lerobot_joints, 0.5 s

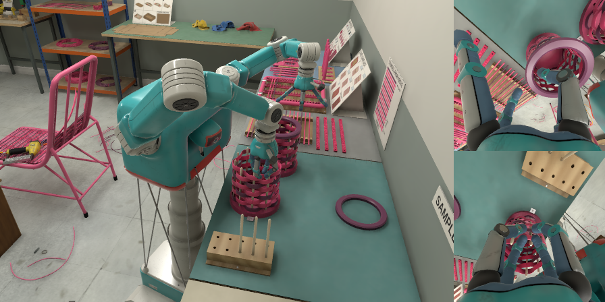R joints 136 45 -116 112 -49 58 75, 375 -96 237, 1 1 -100, -100 10 0, 15, tips 0 -15 123, 14 0 123, 0 14 124, -14 0 123. L joints 76 90 -47 122 -68 102 -20, 352 348 282, 1 -1 -100, 28 -96 1, 39, tips 0 26 123, 95 0 110, 0 -26 123, -95 0 109. Torso joints 417. Base. Camera 680 -919 880, -39 74 -54, 88 47 2
{"right_j1.pos": 135.7, "right_j2.pos": 44.6, "right_j3.pos": -116.0, "right_j4.pos": 112.2, "right_j5.pos": -48.6, "right_j6.pos": 58.3, "right_j7.pos": 74.6, "right_grip.pos": 12, "right_thumb_x.pos": 0.0, "right_thumb_y.pos": -14.9, "right_thumb_z.pos": 123.0, "right_index_x.pos": 14.4, "right_index_y.pos": 0.0, "right_index_z.pos": 123.4, "right_middle_x.pos": 0.0, "right_middle_y.pos": 14.0, "right_middle_z.pos": 123.6, "right_ring_x.pos": -14.0, "right_ring_y.pos": 0.0, "right_ring_z.pos": 123.5, "left_j1.pos": 76.4, "left_j2.pos": 90.0, "left_j3.pos": -47.4, "left_j4.pos": 121.7, "left_j5.pos": -67.7, "left_j6.pos": 101.7, "left_j7.pos": -19.8, "left_grip.pos": 31, "left_thumb_x.pos": 0.0, "left_thumb_y.pos": 26.2, "left_thumb_z.pos": 123.3, "left_index_x.pos": 94.9, "left_index_y.pos": 0.0, "left_index_z.pos": 109.8, "left_middle_x.pos": 0.0, "left_middle_y.pos": -26.5, "left_middle_z.pos": 123.4, "left_ring_x.pos": -95.2, "left_ring_y.pos": 0.0, "left_ring_z.pos": 109.5, "t1.pos": 416.6, "forward.pos": 0.0, "left.pos": 0.0, "turn_left.pos": 0.0}

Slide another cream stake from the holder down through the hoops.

{"right_j1.pos": 136.0, "right_j2.pos": 63.1, "right_j3.pos": -124.0, "right_j4.pos": 119.4, "right_j5.pos": -54.9, "right_j6.pos": 61.7, "right_j7.pos": 64.4, "right_grip.pos": 15, "right_thumb_x.pos": 0.0, "right_thumb_y.pos": -15.9, "right_thumb_z.pos": 123.0, "right_index_x.pos": 16.3, "right_index_y.pos": 0.0, "right_index_z.pos": 123.6, "right_middle_x.pos": 0.0, "right_middle_y.pos": 16.2, "right_middle_z.pos": 123.8, "right_ring_x.pos": -16.0, "right_ring_y.pos": 0.0, "right_ring_z.pos": 123.7, "left_j1.pos": 76.3, "left_j2.pos": 90.1, "left_j3.pos": -47.5, "left_j4.pos": 121.8, "left_j5.pos": -67.8, "left_j6.pos": 101.6, "left_j7.pos": -19.9, "left_grip.pos": 31, "left_thumb_x.pos": 0.0, "left_thumb_y.pos": 26.9, "left_thumb_z.pos": 123.7, "left_index_x.pos": 96.6, "left_index_y.pos": 0.0, "left_index_z.pos": 108.2, "left_middle_x.pos": 0.0, "left_middle_y.pos": -26.4, "left_middle_z.pos": 123.5, "left_ring_x.pos": -97.3, "left_ring_y.pos": 0.0, "left_ring_z.pos": 107.4, "t1.pos": 417.1, "forward.pos": 0.0, "left.pos": 0.0, "turn_left.pos": 0.0}
